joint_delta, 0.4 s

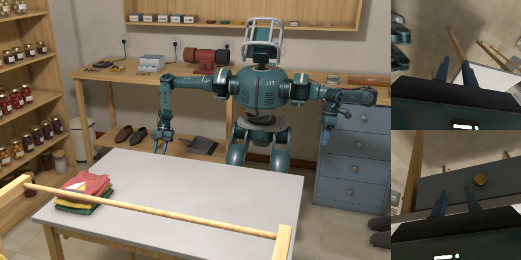R joints 76 90 -96 112 62 -41 35, 457 -445 770, 58 0 -82, -1 100 0, 38. L joints 96 81 -80 119 93 -88 -42, 410 350 923, 26 -8 -96, 95 19 24, 29. Torso joints 265. Base. Camera 1990 284 1661, -86 -30 -41, -31 95 -2

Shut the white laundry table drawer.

R530596563614551420476520
